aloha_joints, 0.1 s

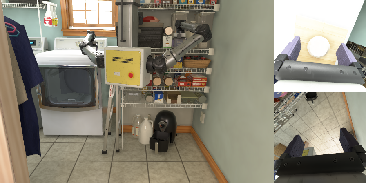R joints 148 48 -122 100 -52 99 -136, 441 -292 1117, 0 0 -100, 0 -100 0, 94. L joints 108 59 -82 42 -105 89 8, 588 695 1035, 36 18 -91, 46 -89 0, 94. Torso joints 218. Base. Camera -1324 -584 1201, 90 34 -28, 36 -93 2
[1.892, 1.025, -1.423, 0.735, -1.840, 1.560, 0.142, 1.00, 2.590, 0.841, -2.121, 1.742, -0.912, 1.736, -2.371, 1.00, 0.218, 0.000, 0.000, 0.000]

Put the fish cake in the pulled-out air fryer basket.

[1.861, 1.050, -1.420, 0.776, -1.830, 1.538, 0.162, 1.00, 2.590, 0.841, -2.121, 1.742, -0.912, 1.736, -2.371, 1.00, 0.218, 0.000, 0.000, 0.000]
